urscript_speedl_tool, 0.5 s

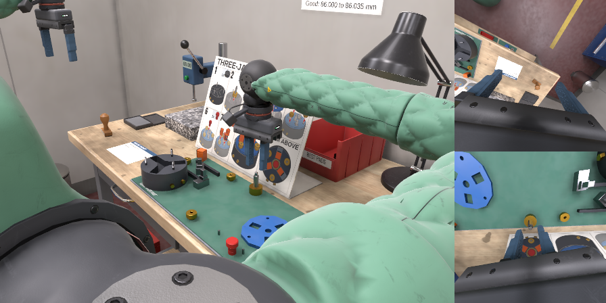R 71 413 840, 0 100 0, -76 0 66, 30. L -472 192 1085, 0 100 0, -80 0 61, 110. Camera 508, 0 41 91, 100 0 0

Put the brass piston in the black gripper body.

speedl(in_tool([-0.001, 0.003, 0.006, 0.00, 0.00, 0.00]), a=5) # right
rq_move(185) # right
speedl(in_tool([0.000, 0.000, 0.000, 0.00, 0.00, 0.00]), a=5) # left
rq_move(0) # left
